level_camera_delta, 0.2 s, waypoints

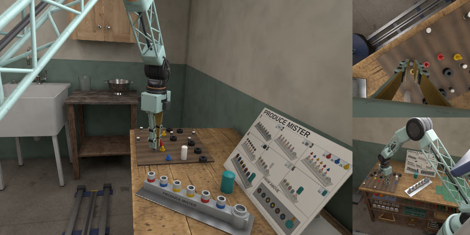R -71 464 964, 0 100 0, 45 0 89, 15. Base. Camera 1374, 2 33 94, 100 -6 0

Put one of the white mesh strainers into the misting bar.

R502485495500500500496 B500500500
